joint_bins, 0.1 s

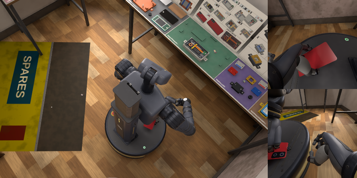R joints 22 22 -60 67 94 -67 -55, 289 -36 279, -63 13 -77, 16 99 4, 13, tips 17 27 106, 18 66 108, 6 43 74, -10 40 65, -21 39 59. L joints 9 24 -83 101 33 -46 13, 104 -69 290, -48 -4 -88, -36 92 15, 65, tips 15 -5 124, 23 -88 125, 6 -82 125, -10 -43 56, -22 -41 51. Torso joints 355. Base. Camera -400 -314 2164, 29 27 -92, 74 -67 4

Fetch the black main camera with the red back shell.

128 128 128 128 128 128 128 35 128 128 128 128 128 128 128 128 128 128 128 128 128 128 128 133 129 126 127 138 128 121 132 128 128 128 128 128 128 128 128 128 128 128 128 128 128 128 128 128 128 128
